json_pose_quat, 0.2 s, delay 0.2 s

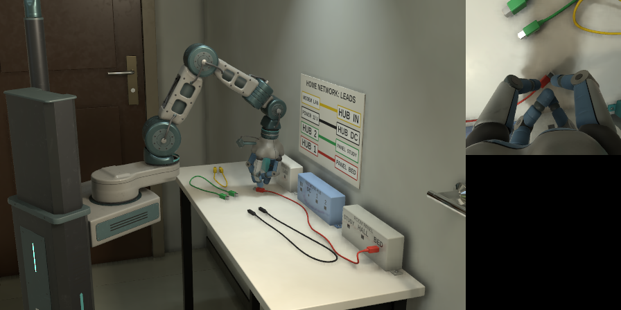R 527 -205 40, -1 12 -99, 99 10 0, 17, tips 0 -20 158, 32 0 157, 0 16 157, 12 0 137. Base. Camera -942 -1349 666, 72 63 -28, 66 -75 0
{"arm": {"position": [0.527, -0.205, 0.040], "rotation": [0.045, -0.668, -0.742, -0.041], "gripper": 0.017, "thumb": [0.000, -0.020, 0.158], "index": [0.032, 0.000, 0.157], "middle": [0.000, 0.016, 0.157], "ring": [0.012, 0.000, 0.137]}, "base": [0.000, 0.000, 0.000]}

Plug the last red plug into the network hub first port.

{"arm": {"position": [0.523, -0.202, 0.026], "rotation": [0.039, -0.662, -0.747, -0.033], "ring": [0.012, 0.000, 0.138]}}
